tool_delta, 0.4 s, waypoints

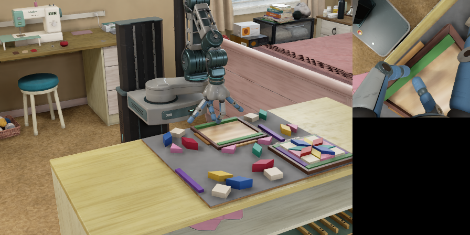R 146 781 1862, 0 100 0, 44 0 -90, 13, tips 0 -16 157, 124 0 138, 0 16 158, -124 0 138. Base. Camera 825, -1 38 92, 100 3 0

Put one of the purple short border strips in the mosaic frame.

R504505478500500495501t500500501i500500500m500501500r500500499 B500500500
